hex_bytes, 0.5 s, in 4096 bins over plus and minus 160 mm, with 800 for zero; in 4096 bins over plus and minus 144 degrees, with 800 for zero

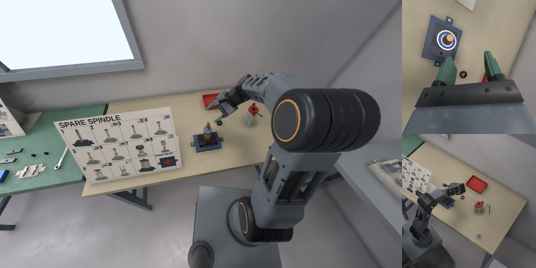R 60 457 449, -62 79 4, -58 -49 65, 58. Base. Head 5 54. Camera 633, 0 81 59, 100 0 0

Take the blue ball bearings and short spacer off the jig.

A9E7E679C7888E5A59625800800800800800
